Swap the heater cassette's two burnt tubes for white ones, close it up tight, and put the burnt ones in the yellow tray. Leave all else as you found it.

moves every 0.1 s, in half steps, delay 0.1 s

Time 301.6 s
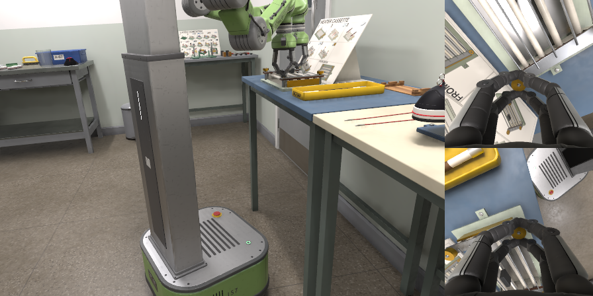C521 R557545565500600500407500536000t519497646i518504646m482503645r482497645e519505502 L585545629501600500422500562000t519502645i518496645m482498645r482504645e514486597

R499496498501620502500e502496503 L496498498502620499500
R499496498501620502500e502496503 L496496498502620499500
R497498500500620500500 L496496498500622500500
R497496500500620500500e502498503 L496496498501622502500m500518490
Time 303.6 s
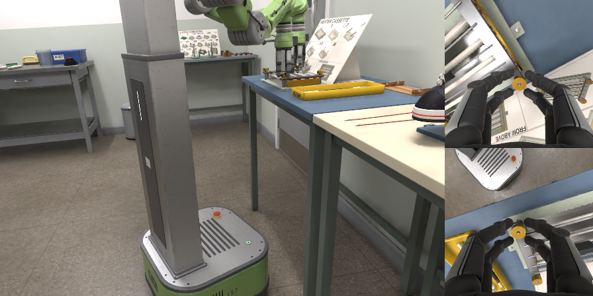C521 R557544566500600500488500599016t518484646i518516646m482517646r482483646e518501501 L585544629501600500518500598017t518516647i518483647m482483646r482517647e514489597

R499498498500380500500 L496498498500380500500i500501500e503496500
R499498498499380498500 L498498497500380500500
R499498498499380498500 L499498498499380498500
R497500500500380500500 L499498498497380500500
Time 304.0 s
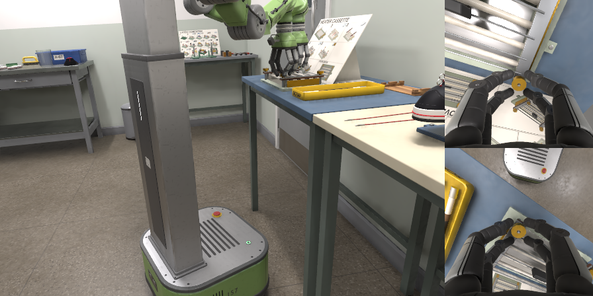C521 R557544565500600500415500552016t518484646i518516647m482516646r482484646e518496501 L585544629501600500435500576016t518516647i518484647m482484646r482516647e514488597

R499500498500382500500 L497498500498380501500
R499500498500380500500 L497498500500380500500
R499498498502380499500 L499498498500380500500
R496498498502382499500 L499498498499380498500e502494503
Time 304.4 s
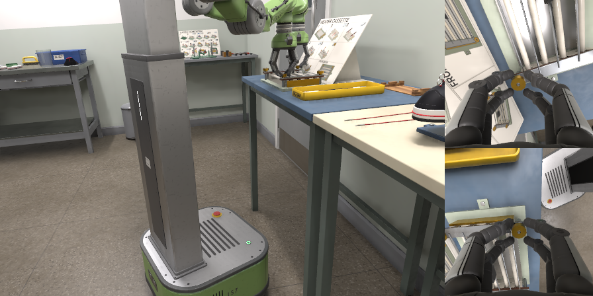C521 R557544566500600500406500467016t518484646i518516647m482516646r482484646e518493500 L585544629500600500400500496016t518516647i518484647m482484646r482516647e514485597

R499498498500380500500e500490500 L499498498499380498500e501502502
R499498498499380498500e502500503 L497498500500382500500
R499498498500380500500 L497498500498380501500
R497498500500380500500e501498502 L499498498499380498500e502488503
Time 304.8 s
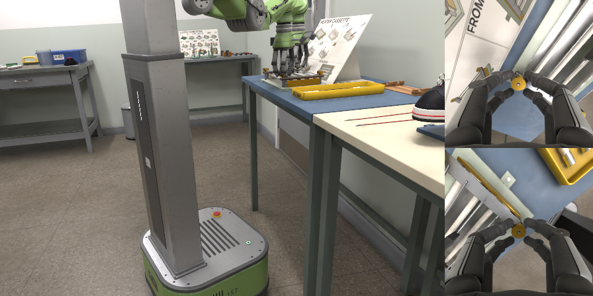C521 R557544566500600500467500406016t518484646i518516647m482516646r482484646e517491500 L585544629500600500440500420016t518516647i518484647m482484646r482516647e514483597

R499500498500380500500e501506502 L498500497499380498500e500502500
R499498498502380499500t500502500i500497500m500498500r500502500 L498498497500380500500t500496500i500504500m500502500r500497500
R499498498502380499500t500505500i500495500m500495500r500505500e500500500 L499496498500380500500t500494500i500506500m500505500r500495500
R499500498500380500500e501506502 L499498498500380500500t500494500r500495500
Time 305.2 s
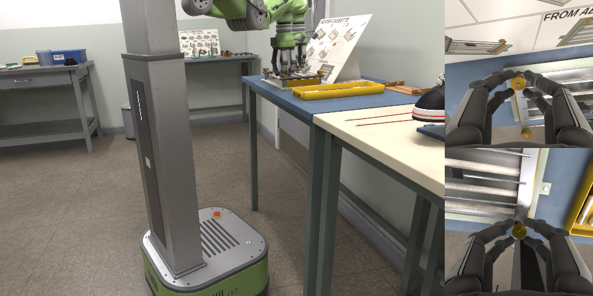C521 R557544565500600500553500415012t518486646i518514647m482514646r482485646e517491500 L585544629501600500525500403010t518513647i518486647m482485646r482514647e514482597

R499500498500380500500t500505500i500495500m500495500r500505500 L497500500500380500500t500494500i500506500m500505500r500495500
R500502500500390500500t500505500i500495500m500495500r500505500 L497500500499388498500i500506500m500505500r500495500
R499502498500430500500t500505500i500495500m500495500r500505500 L497502500499430498500t500500499i500506499m500505500r500495500
R497498500t500505500i500495500m500495500r500505500 L497500500500474500500m500505500r500495500
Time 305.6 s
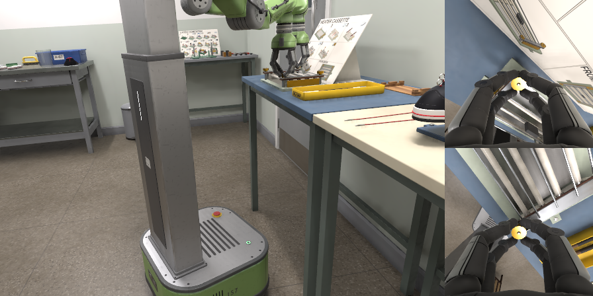C521 R557545565500600500596500473000t518493647i518508647m482509647r482491647e517490500 L585544629501600500584499446000t518508647i518493647m482491647r482508647e514478597

Rt500502500i500498500m500497500r500503500 Lt500498499i500502499m500501499r500499499
Rt500505497i500491496m500491496r500508496 Lt500491497i500509496m500508496r500491495
R499500498500500500500t500511494i500483491m500483491r500516491 Lt500485494i500517491m500516491r500483491
R499500498500508500500t500515492i500477487m500478487r500522487 L498498497500510500500t500487494m500515492r500485492
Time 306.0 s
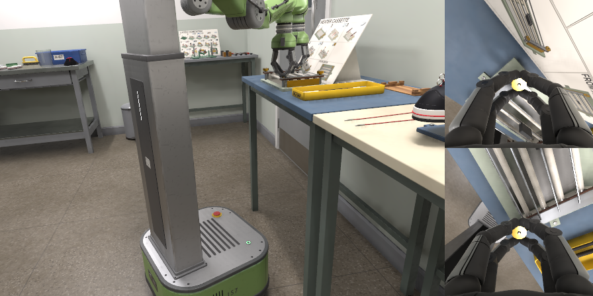C521 R557545565500600500597500475000t519495646i518507646m482506646r482494646e517490500 L585545629501600500585499448000t518507646i518495646m482493646r482505645e514478597

R497498500500550500500t500509495i500485492m500486493r500514493 L498498497500550500500i500516492r500486493e503496500
R497496500500594500500t500510495i500483491m500485492r500516492 L498498497500594500500
R497496500502616499500i500486493m500487494r500513494 L496496498500616500500t500490495i500516491m500515492r500485492
R499496498502620499500t499510496i500484492m500484492r500514493 L498496497502620499500t499489494i500518490m500515492r500484491
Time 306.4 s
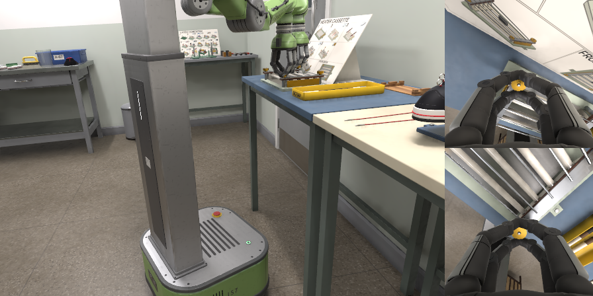C521 R557545565500600500567500426000t519497645i518503645m482504645r482498644e517493500 L585545629500600500543499410000t519503645i518497645m482497644r482503644e514479597

R497496500500620500500t499511494i500482490m500482490r500516491 L498496497502620499500t499488494i500520489m500517491r500483490
R497498500500620500500t499513493i500480489m500480489r500518490 L498496497502620499500
R497498500500620500500 L497496500500620500500i500521488
R497496500500620500500e504508505 L497496500500622500500r500482490e504516502
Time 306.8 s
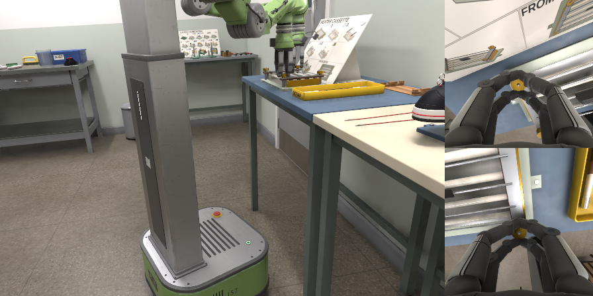C521 R557545565500600500485500401000t519497645i518503646m482504645r482498645e518497500 L585545629501600500456500410000t519502645i518496646m482497644r482503644e514482597

R497498500500620500500i500480488 L499496498502622499500t499488493m500518490
R497498500500620500500 L498496497503620500500
R497498500500620500500 L498498497503620500500
R497498500500620500500 L499496498500620500500
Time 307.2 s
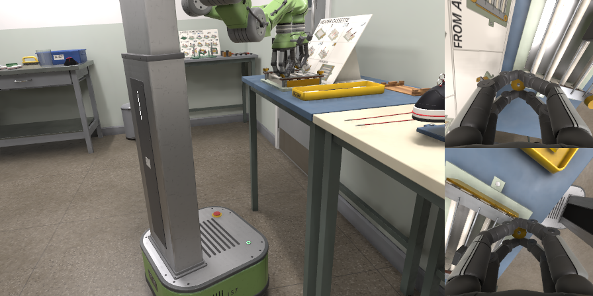C521 R557545565500600500413500450000t519497645i518503645m482504646r482498645e518501501 L585545629501600500402501478000t519502645i518496646m482497644r482503645e514485597

R497496500500620500500 L498496497500620500500
R497496500501620502500 L498498497500620500500
R497498500501620502500 L498498497502620499500
R497498500500620500500e504506505 L498496497503620500500
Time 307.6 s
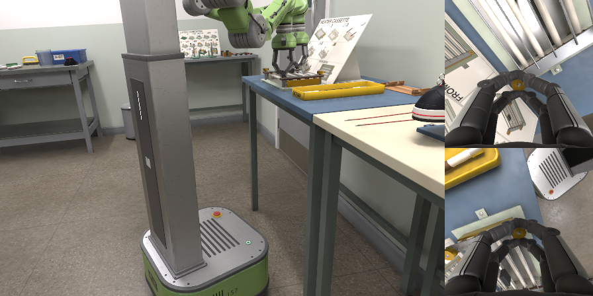C521 R557545565500600501407500536000t519496646i518503645m482503645r482497645e519505502 L585545629501600500422501562000t519502644i518496646m482498644r482504645e514487597

R499496498500620500500 L496496498503620500500
R499496498500620500500e501498502 L496498498500620500500r500480489
R499498498500620500500 L496496498500620500500
R497498500500620500500e502498503 L496496498503620500500
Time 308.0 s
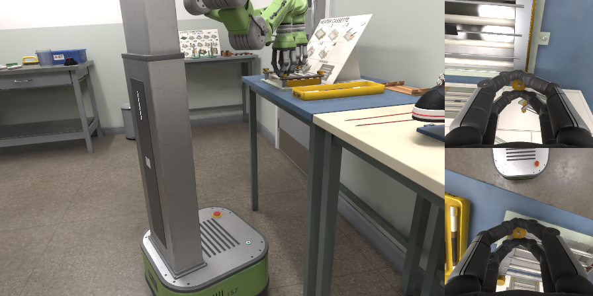C521 R557545565500600500470500595000t519495646i518502645m482504646r482498645e519505502 L585545629501600499500501600000t519502645i518496646m482498644r482505646e514489597

R497498500500620500500e501494502 L496496498503620500500e504512502
R499498498501620502500 L496496498502620499500
R498498497501620502500e500498500 L497496500502620499500
R496498498500622500500t499512494i500487494m500484492r500511494 L499498498500620500500
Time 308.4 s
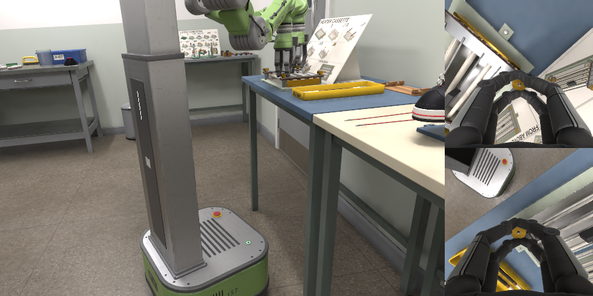C521 R557545565500600500555500583000t519493647i518502645m482507647r482499644e519505502 L585545629501600500578499563000t519502644i518494647m482498644r482507646e514491597

R497498500500620500500t500514494i500486493m500482491r500512494 L499498498501620502500t500493497i500517491m500510495r500484492
R497498500500612500500t500516493i500484492m500479489r500513493 L499498498502612499500
R496498501500572500500t500518491i500482490m500475487r500514492 L499498498502572499500t499493496i500521489m500511494r500480489
R496498501500528500500t499520490i500482489m500473485r500514491 Lt498492496i500525487m500512493r500476488
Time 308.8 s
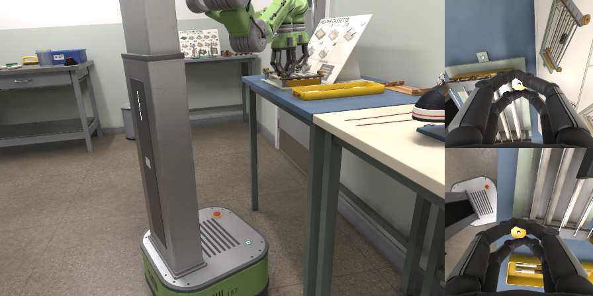C521 R557544565500600500597500524000t519491648i518501645m482511648r482502643e519508503 L585545629500600500600500494000t520499643i518490648m482501643r482510648e514492597

Rm500472485 Lt498491495i500528485m500513492r500474486
Lm500513493
Ri500483490r500512493 Lt499492495
Rt500513493i500491494m500479489r500504497 Lt499498498i500520490m500505497r500482490
Rt500500497i500506499m500495495r500490502 Lt499510502i500504496m500492502r500497496
Rt500491499i500517502m500506498r500480505 Lt499519503i500493498m500482504r500507499
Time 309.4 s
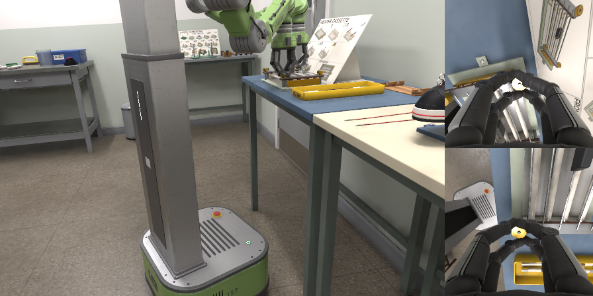C521 R557544565500600500598500522000t519490647i518501644m482512648r482503641e519508503 L585545629500600500600500492000t520500643i518490648m482501642r482511647e514492597

Rt500491500i500519503m500506499r500477506 Lt499521504i500492499m500480505r500508500
Rt500493500i500522504r500472507 Lt498522505m500478506
Rt500497500i500517503r500471507 L497498500t499507501m500488502r500504500
Ri500504501r500480504 Lt499500500i500498500m500497500
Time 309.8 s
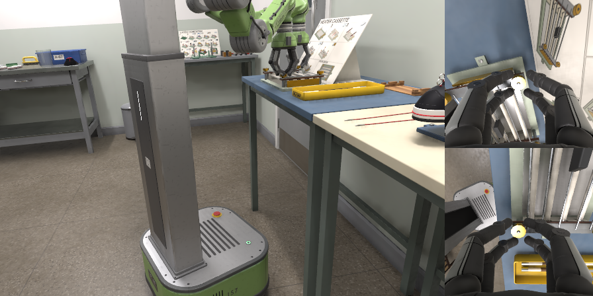C521 R557544565500600500598500522023t519481647i518521647m482518647r482480647e519508503 L585544629501600500600500492023t519522647i518483646m482480647r482518647e514492597

Ri500498500m500501500r500499501 Lt500497500m500501500
R499496498r500506500 Lm500502500
R500492497r500508499 L499492498
R500480497 L499476498
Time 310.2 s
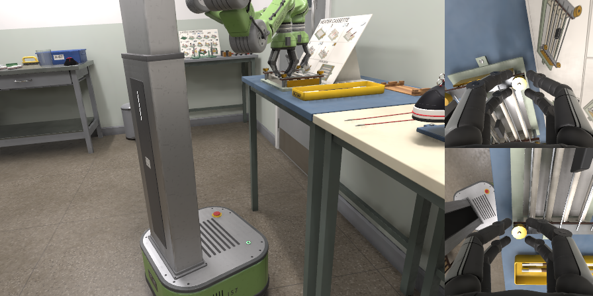C521 R557544566500600500598500522022t519481647i518519647m482518647r482479647e519507503 L585544629501600500600499492022t519519647i518482646m482481647r482519646e514492597

R499466498t500497500i500502500m500503500r500500499 L496458498t500502500i500497500m500498500r500503500
R498458497500492500500t500492500i500508500m500508500r500493500 L488436494500490500500t500508500i500491500m500492500r500509500
R501456494500480500500t500487500i500513500m500514500r500487500e502458499 L476422488498474501500t500513500i500486500m500486500r500514500e500490500
R506458491500456500500t500484500i500516500m500517500r500483500 L450422477498450501500t500516500i500484500m500483500r500516500
